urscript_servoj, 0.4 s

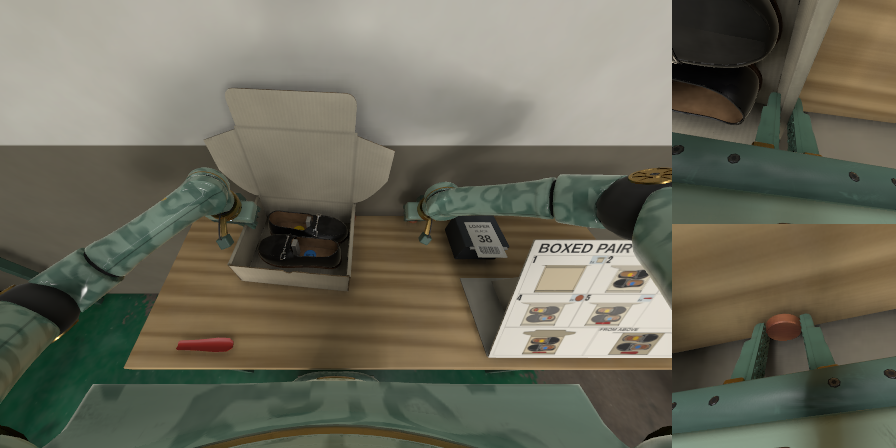R joints 85 35 -121 79 64 -43 84, 592 -255 795, 46 0 -89, 0 100 0, 34. L joints 43 42 -48 103 73 -99 68, 515 246 865, 32 -4 -95, 10 99 0, 9. Torso joints 348. Base. Head 0 53. Camera 136 0 1376, 60 0 -80, 0 -100 0
servoj([1.4906, 0.6099, -2.1198, 1.3747, 1.1181, -0.7490, 1.4593]) # right
rq_move(177) # right
servoj([0.7491, 0.7318, -0.8335, 1.7898, 1.2757, -1.7317, 1.1883]) # left
rq_move(234) # left
set_torso([0.348])
set_base([0.000, 0.000, 0.0000])
set_head([0.0000, 0.9314])

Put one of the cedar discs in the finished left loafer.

servoj([1.5042, 0.6252, -2.1177, 1.4071, 1.1177, -0.7686, 1.4717]) # right
rq_move(200) # right
servoj([0.7502, 0.7318, -0.8340, 1.7910, 1.2776, -1.7353, 1.1910]) # left
rq_move(240) # left
set_base([0.000, 0.000, 0.0002])
